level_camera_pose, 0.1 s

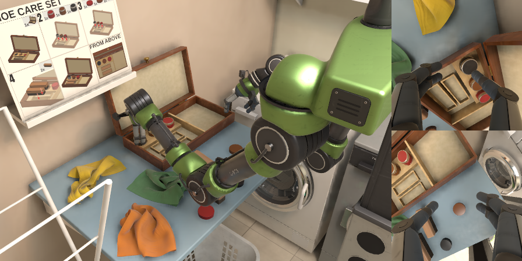R 154 772 1207, -24 93 28, 93 14 35, 72, tips 0 -44 146, 12 45 147, -12 45 147. L -221 835 1132, -9 98 20, -25 -22 94, 55, tips 0 37 145, 12 -36 147, -12 -35 146. Base. Camera 1815, 0 59 81, 100 1 0
R538693552476593528593514535072t500500500i500500500m500500500 L445709533491598520475478594055t500500500i500500500m500500500 B500500500

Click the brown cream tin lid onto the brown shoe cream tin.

R538699547484597518597511522051t500518498i500485499m500485499 L445706525486595526491472596055
